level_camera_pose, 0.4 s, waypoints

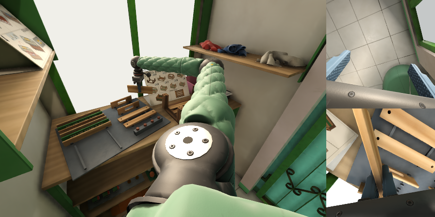R -175 471 938, 0 100 0, -14 0 -99, 8. L -527 608 -408, -11 98 -14, 7 15 99, 110. Base. Head -72 34. Camera 659, 0 56 83, 100 0 0
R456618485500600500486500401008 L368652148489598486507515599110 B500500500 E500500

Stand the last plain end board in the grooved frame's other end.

R473618480500600500445500416000
